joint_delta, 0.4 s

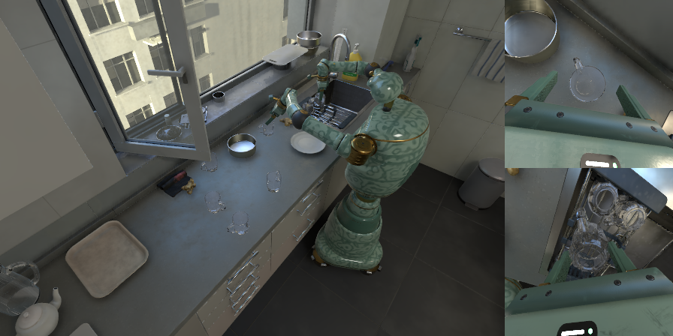R joints 112 40 -109 70 -109 105 -46, 575 -315 138, -1 0 -100, 64 -76 -1, 69. L joints 105 6 -106 58 97 -89 108, 684 97 134, 52 25 -82, 42 -91 0, 110. Torso joints 357. Base. Camera -216 1241 1137, 48 -52 -71, -75 -66 -3

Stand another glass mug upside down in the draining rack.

R476501505501499476514490 L475495496487475524491500 B500500500
